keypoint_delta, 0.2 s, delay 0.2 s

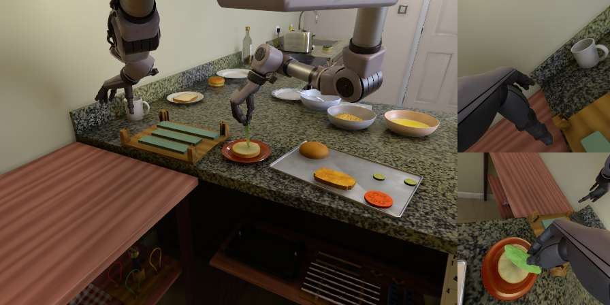R 56 400 983, 16 99 3, -97 16 -17, 0, tips 14 40 126, 21 52 126, 5 52 126, -11 47 122, -28 49 109. L -404 367 1066, -21 97 8, 84 22 -49, 96, tips 15 12 123, 26 -105 124, 5 -106 125, -16 -106 122, -40 -102 103. Base. Camera 530, 0 47 88, 100 1 0

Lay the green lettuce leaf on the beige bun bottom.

R521499505522493503523497503t501509497i499493497m500496498r499500500l500500500 L500500500
